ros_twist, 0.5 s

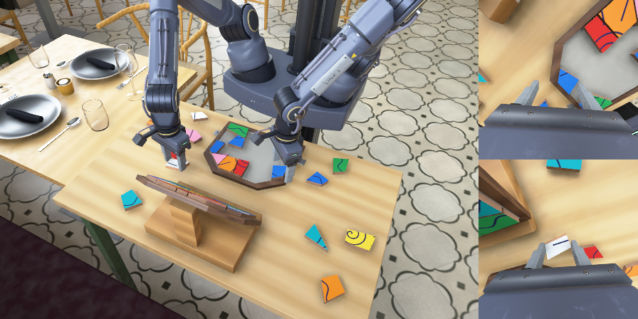R 545 -137 57, 0 0 -100, -18 -98 0, 51. L 412 143 58, 0 0 -100, -67 -74 0, 77. Base. Camera 1048 373 789, -60 -35 -72, -50 87 -1

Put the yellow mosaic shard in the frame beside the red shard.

right_twist: {linear: {x: -0.168, y: 0.228, z: 0.005}, angular: {x: 0.00, y: 0.00, z: 0.21}}
right_gripper: {position: 0.041}
left_twist: {linear: {x: 0.086, y: 0.235, z: 0.004}, angular: {x: 0.00, y: -0.01, z: 0.78}}
left_gripper: {position: 0.077}
cmd_vel: {linear: {x: 0.000, y: 0.000}, angular: {z: 0.000}}
